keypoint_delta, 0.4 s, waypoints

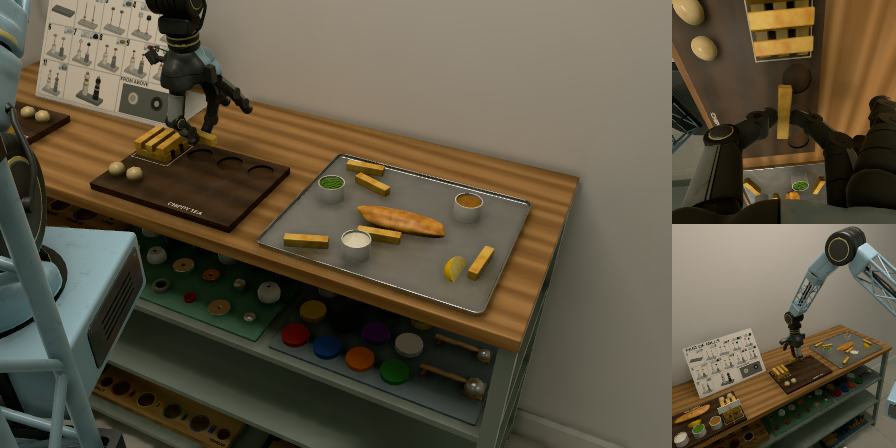R -270 638 1178, 3 100 4, 55 -5 83, 14, tips 0 -20 176, 30 114 166, 0 17 178, -30 114 166. Camera 1600, 0 60 80, 100 -1 0

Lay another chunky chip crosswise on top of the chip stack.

R401506528508499511489500492t500503499i500500500m500495499r500500500
